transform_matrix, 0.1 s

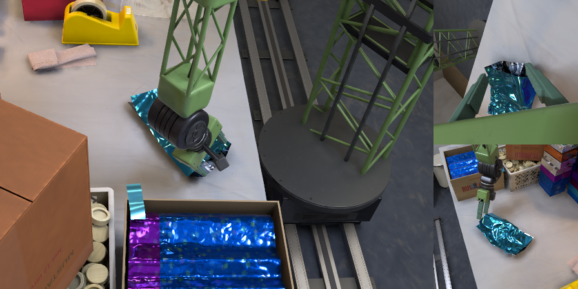R 713 97 809, -53 -6 -85, 81 25 -52, 76. Base. Camera 1372 685 1821, -51 -44 -74, -75 65 13
matrix: -0.245 0.813 -0.529 0.713 0.965 0.255 -0.057 0.097 0.089 -0.524 -0.847 0.809; gripper: 0.076
base: 0.000 0.000 0.000

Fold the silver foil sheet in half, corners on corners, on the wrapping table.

matrix: -0.245 0.815 -0.526 0.712 0.966 0.254 -0.056 0.096 0.088 -0.522 -0.849 0.803
